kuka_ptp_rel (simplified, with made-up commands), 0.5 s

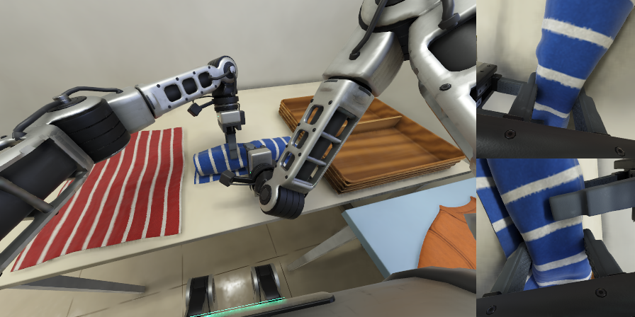R joints 112 7 -146 135 -164 88 59, 422 -89 44, 89 8 -44, 44 5 90, 59. L joints 82 -3 -83 50 -78 104 -28, 440 -43 53, -44 -4 -90, 89 9 -44, 37. Torso joints 320. Base. Head -9 49. Camera 118 -12 391, 65 -10 -75, -15 -99 0

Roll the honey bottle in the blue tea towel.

R: PTP_REL {A1 0.03, A2 0.01, A3 -0.01, A4 -0.02, A5 0.01, A6 -0.06, A7 -0.01}
R: GRIP(74.5)
L: PTP_REL {A1 0.01, A2 -0.04, A3 -0.01, A4 -0.09, A5 0.00, A6 0.02, A7 -0.05}
L: GRIP(27.6)
